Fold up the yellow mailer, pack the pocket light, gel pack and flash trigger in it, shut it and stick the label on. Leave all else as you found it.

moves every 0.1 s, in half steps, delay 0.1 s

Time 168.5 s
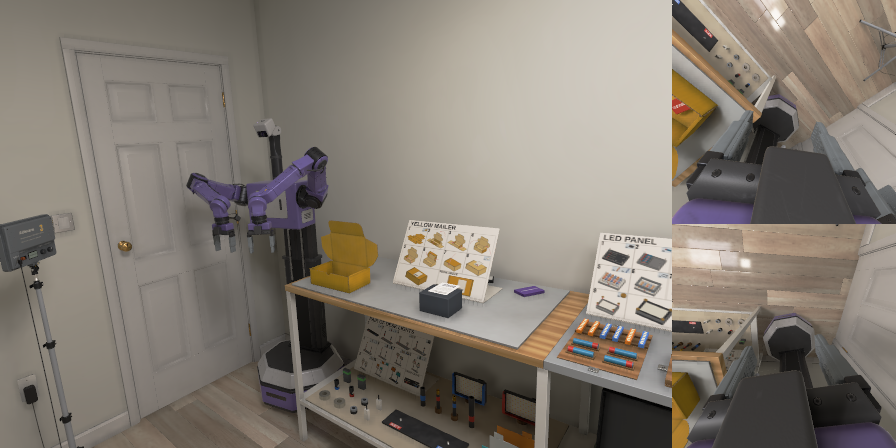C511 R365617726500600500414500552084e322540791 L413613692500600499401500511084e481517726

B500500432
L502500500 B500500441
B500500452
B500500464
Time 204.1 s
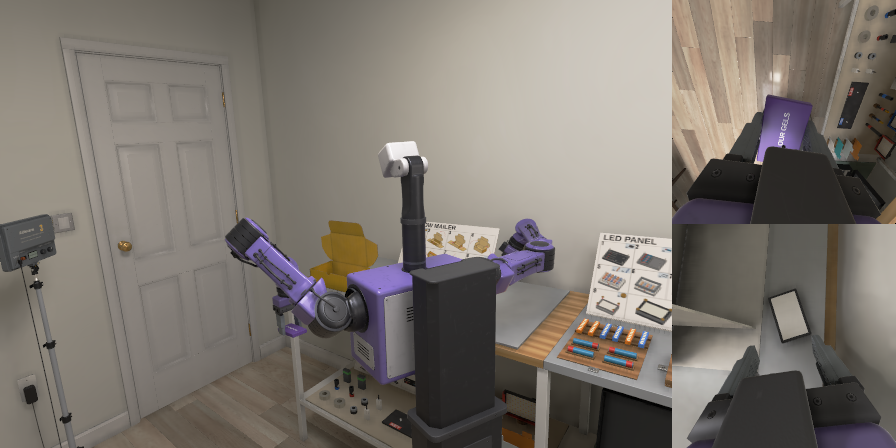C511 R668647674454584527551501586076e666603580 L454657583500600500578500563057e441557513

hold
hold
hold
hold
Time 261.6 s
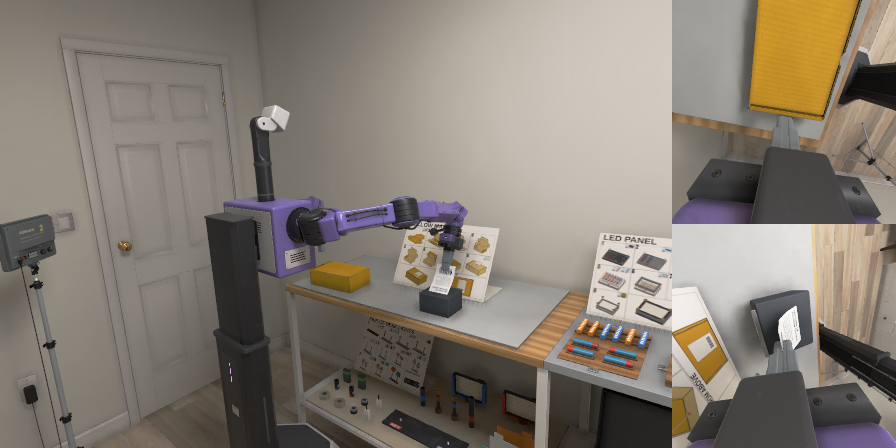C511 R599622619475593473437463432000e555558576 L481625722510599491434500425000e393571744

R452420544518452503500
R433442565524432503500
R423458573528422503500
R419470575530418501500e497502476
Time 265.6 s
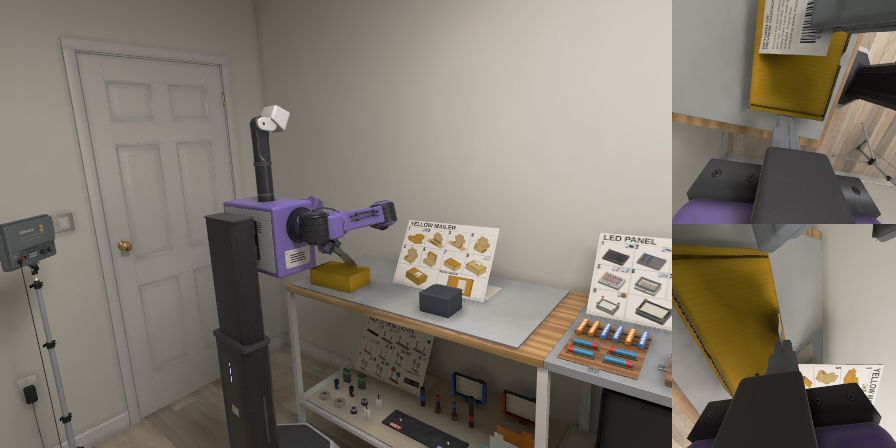C511 R503624699549567556543425550000e544566622 L481625722511599491434500425000e393571744

R479554475e494526508 L557516470
R481556477e492532508 L592526452
R485556481 L614532441500498500500
R489546484 L622534437
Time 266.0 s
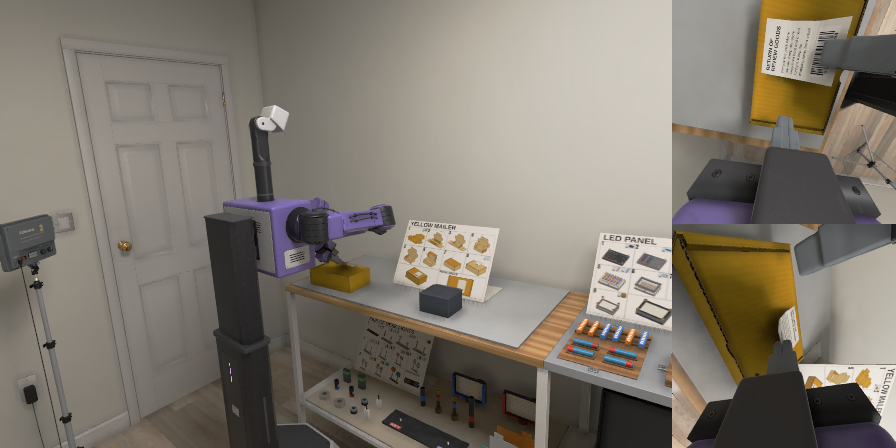C511 R500632696549567556543425550000e543571624 L490628718510599491434500425000e400572745

R494530490 L624534435e631520473
L602540446502498498500e609526470
L567550463e569534475
L531552481
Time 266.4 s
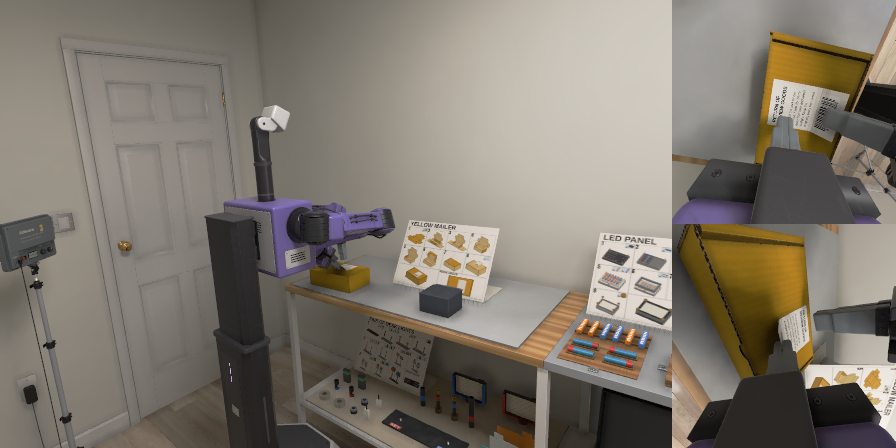C511 R499637694549566556543425550000e542574625 L508633709510599491434499424000e421575741

L510542494
L502530498
L500520500
R498500498500500500510 L500514500
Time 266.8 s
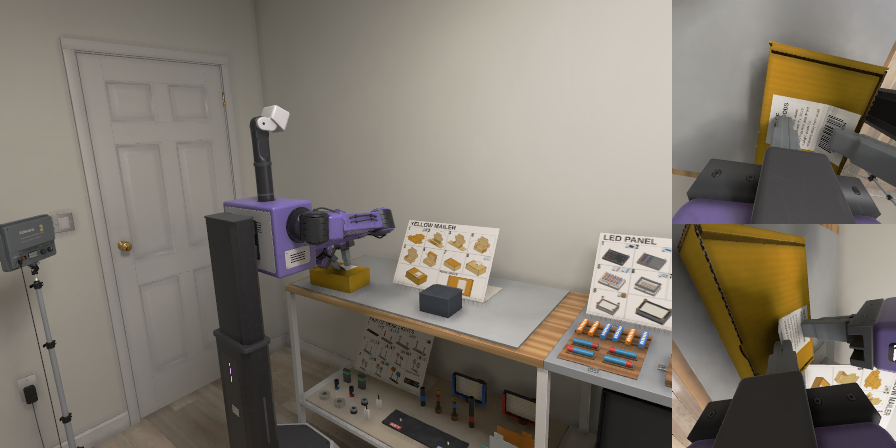C511 R499637694549567556543425550000e542574625 L510640707511599491435500424000e425579739

R498500498500498502508
hold
R502500502
R502500502500500500500
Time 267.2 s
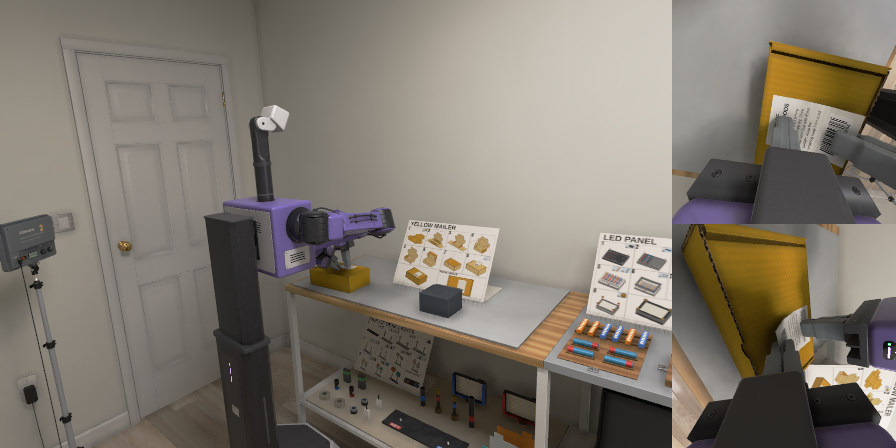C511 R499637694548567557543426551006e542574624 L510640707511599492435501424000e425579739

hold
hold
hold
hold
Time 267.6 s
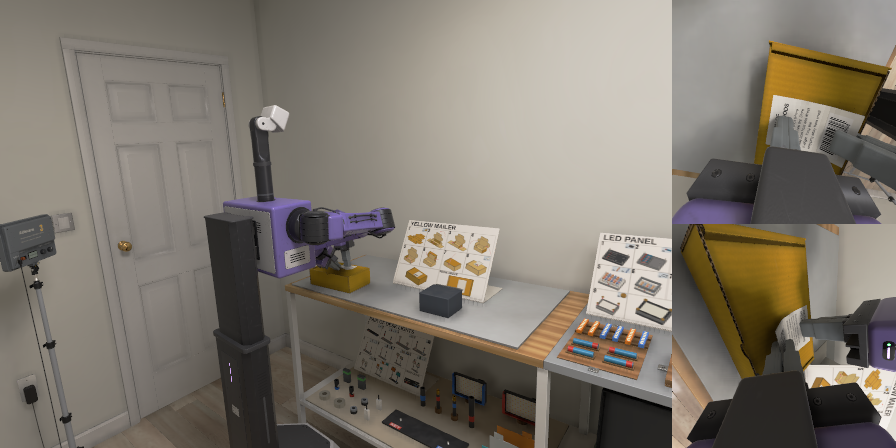C511 R499637694548567557543425551006e542574624 L510640707511599492435501424000e425579739

hold
R502502502
hold
hold
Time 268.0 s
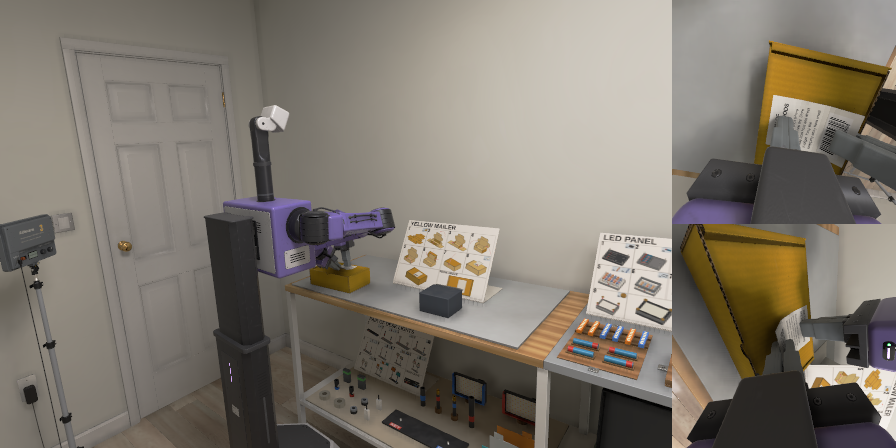C511 R499637694548567557543425551006e542574624 L510640707511599492435501424000e425579739

R502500502
hold
hold
R485486483
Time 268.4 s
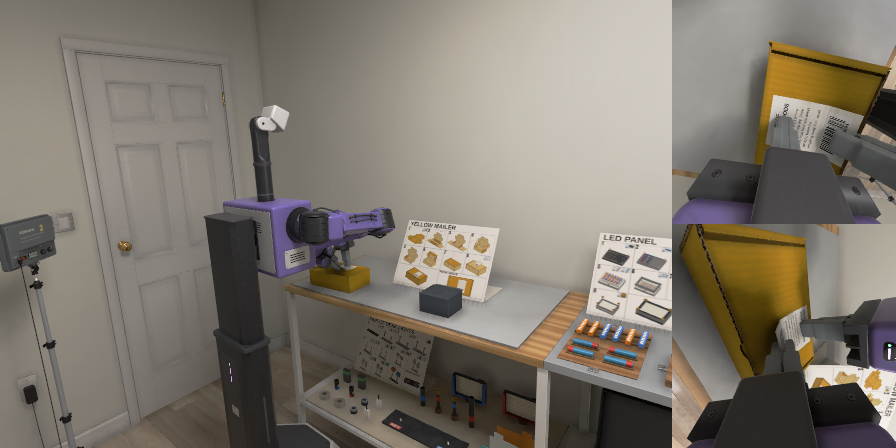C511 R499637694548567557543425551006e542574624 L510640707511599492435501424000e425579739

R469470463e494496506
R452440444e492482510
R451420436498502502514e494466510
R477420431492510508500e506454496 L500500500
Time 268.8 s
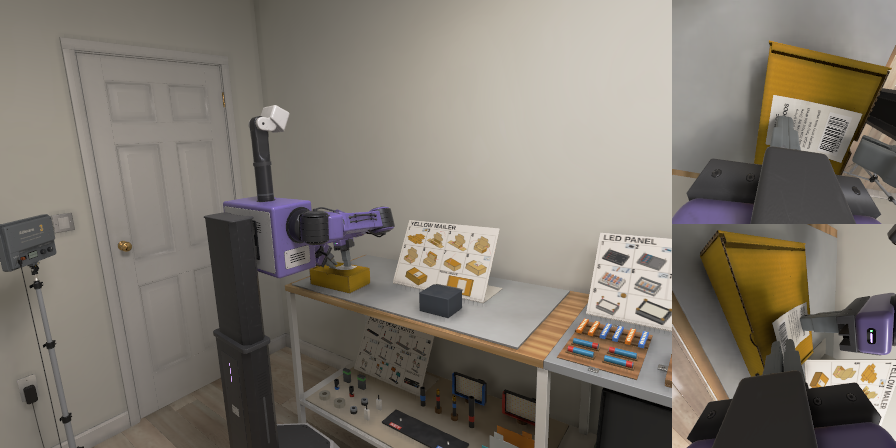C511 R493630687548567557544426551008e541571625 L510640707511599492435501424000e425579739

R509436426485520515527e521452473 L496492496e500500500
R537452422481530521500e532452451 L477490473
R547460420477534523515e538454438 L458492450
R549462420477536525500e539456428 L456500450
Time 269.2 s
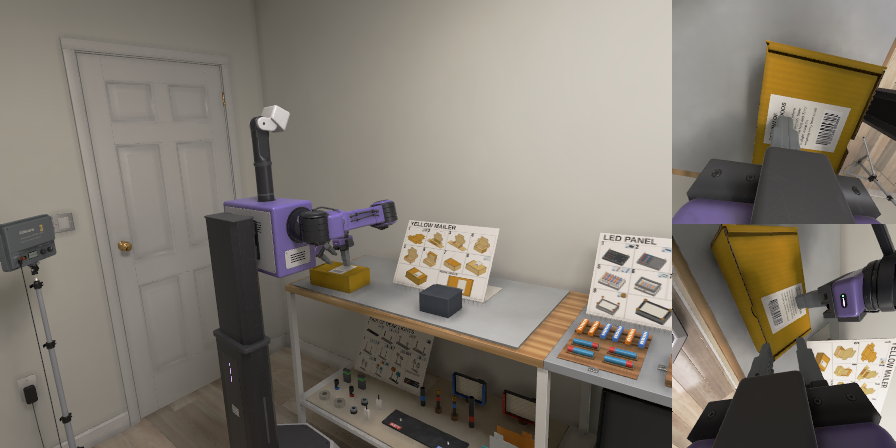C511 R496621675547576545557435550050e546564619 L508639704511599491435501424000e424579740

R545464422477534523500e535458427 L471510465
R534474445483524517500 L487514486
R521486469490514510500 L498516496
L500510500
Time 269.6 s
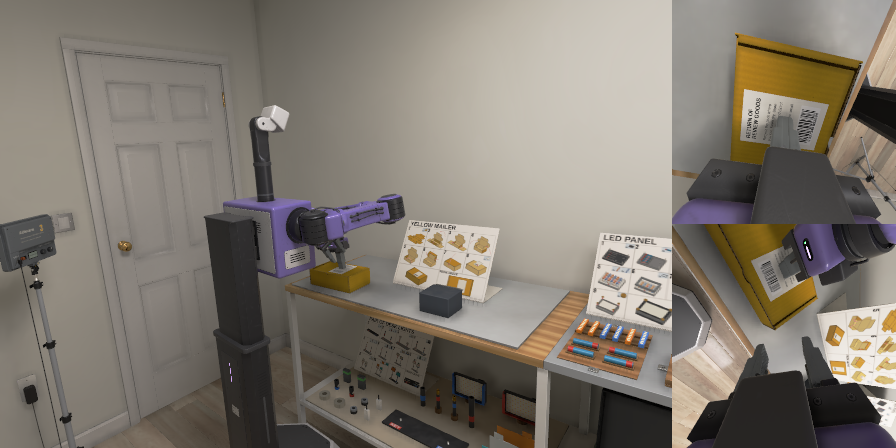C511 R501616666545584531569446547050e550560611 L504641700511599492435501424000e422579740

hold
L500500500
L496492496
L477490473
